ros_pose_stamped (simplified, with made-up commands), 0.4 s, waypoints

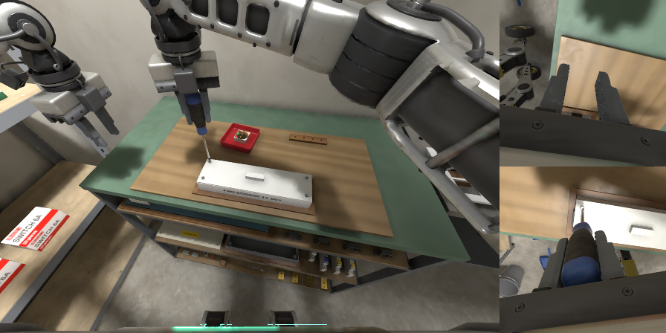R 458 113 210, 0 0 -100, 18 -98 0, 29. L 444 335 169, 0 0 -100, 98 -20 0, 32. Base. Head 0 50. Camera 117 0 450, 64 0 -77, 0 -100 0
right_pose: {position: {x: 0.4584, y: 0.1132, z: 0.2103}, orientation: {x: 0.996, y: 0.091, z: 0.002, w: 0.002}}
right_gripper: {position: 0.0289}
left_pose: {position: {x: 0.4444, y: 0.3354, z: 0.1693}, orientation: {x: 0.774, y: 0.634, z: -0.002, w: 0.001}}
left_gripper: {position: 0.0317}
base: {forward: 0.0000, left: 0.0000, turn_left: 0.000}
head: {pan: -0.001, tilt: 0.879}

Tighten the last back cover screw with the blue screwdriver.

right_pose: {position: {x: 0.4590, y: 0.1135, z: 0.2042}, orientation: {x: 0.955, y: 0.295, z: 0.000, w: 0.001}}
right_gripper: {position: 0.0000}
left_pose: {position: {x: 0.4444, y: 0.3353, z: 0.1693}, orientation: {x: 0.774, y: 0.634, z: -0.002, w: 0.001}}
head: {pan: 0.000, tilt: 0.878}
